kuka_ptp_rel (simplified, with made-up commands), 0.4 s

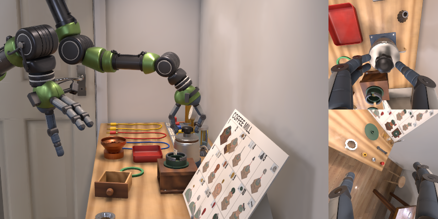R joints 24 -9 122 7 -113 9, 448 -369 254, 59 -25 -77, 64 -45 63, 126, tips 0 -75 146, 12 74 147, -12 74 147. L joints -5 16 74 -9 -51 -166, 634 188 138, -1 0 -100, 99 10 -1, 54, tips 0 36 145, 12 -35 147, -12 -35 147. Torso joints 808. Base. Camera 863 -1295 551, -20 95 -22, 98 21 1

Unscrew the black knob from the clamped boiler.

L: GRIP(40.4)
L: SET_thumb({thumb_x 0.0, thumb_y -5.0, thumb_z 0.0})
L: SET_index({index_x 0.0, index_y 5.7, index_z 0.1})
L: SET_middle({middle_x 0.0, middle_y 5.7, middle_z 0.1})
